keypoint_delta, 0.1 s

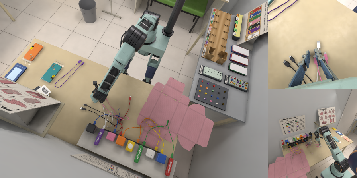R -163 1070 367, -21 94 28, 81 1 58, 21. Base. Camera 1105, 9 92 38, 100 -10 0

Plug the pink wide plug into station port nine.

R500502500 B500500500
